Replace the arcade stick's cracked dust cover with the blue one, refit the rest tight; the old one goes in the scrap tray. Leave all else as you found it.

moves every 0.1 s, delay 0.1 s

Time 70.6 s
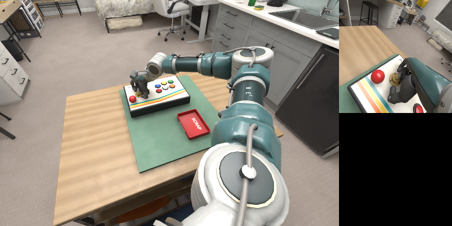C547 R464623394488599488430500571029t516517607i516577608m506544574r490540566l478539559e557556343 E444547

Rt500505500i500495500
hold
Ri500495500
Rt500503500i500495500
Ri500495500
Rt500502500i500495500
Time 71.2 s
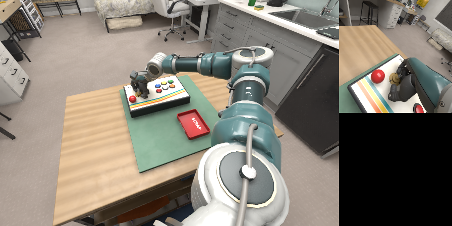C547 R464623394488599488430500571020t517522606i517570608m506544574r490540566l478539559e557556343 E444547

Rt500499500i500499500
Ri500498499r500500499
Rt500502499i501497498m500500497r500500497l501500497
hold
R500497498t500504499i501496499m500500497r500500497
R500489499m500500497r500500497l501500498
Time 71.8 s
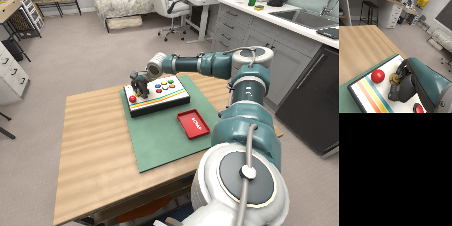C547 R464623394488599488430500571020t517522606i517569607m506544571r490540563l479539556e557556343 E444547

R500479499i500495499m500500497l500500498
R500471498t500502499m500500497r500500497l500500498
R503472496
R508479493i501494498m500500497r500501498l500501498
R517488489
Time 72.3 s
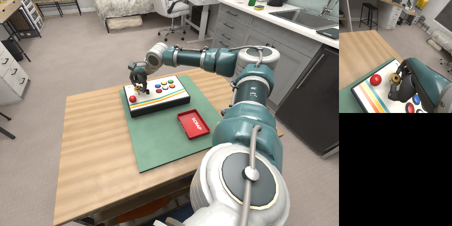C547 R466611393488599488430500572019t517522607i517570608m506544566r490540559l479540553e560555341 E444547

R526496482
R536501477500499500500m500500499r499501499l500501499e535505477
R543505472
R547507469e542512465
R548508468500499500500e541514462
